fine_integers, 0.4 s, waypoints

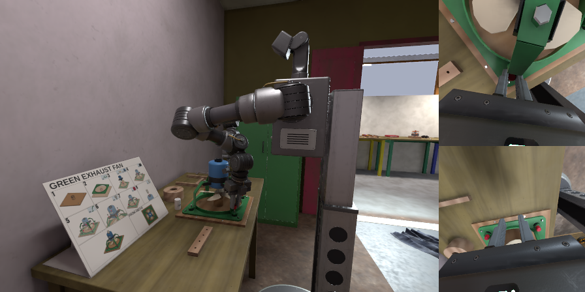R 398 -216 142, -2 7 -100, -99 -11 1, 27. L 289 97 68, 17 -14 -98, -64 -77 0, 17. Base. Camera 51 950 459, 34 -93 -14, -94 -34 0
39793,-21644,14153,-23068,20701,890,2665,28917,9729,6808,28659,-10444,3184,1656,0,0,0

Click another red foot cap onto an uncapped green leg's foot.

39807,-21561,14153,-23066,20712,883,2665,29026,9810,6667,28656,-10435,3188,42,-10,0,0
